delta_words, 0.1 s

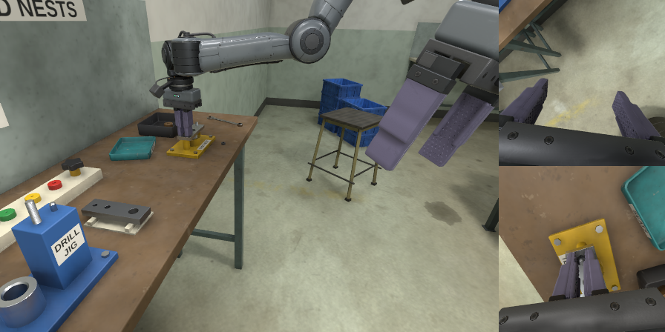R -182 294 785, 0 100 0, -94 0 34, 12. L 167 114 259, -30 95 8, 83 22 52, 94. Camera 364, 1 46 89, 100 -2 0

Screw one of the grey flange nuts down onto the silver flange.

R down 1 away 1 cw 28 close 12 L right 0 tipaway 0
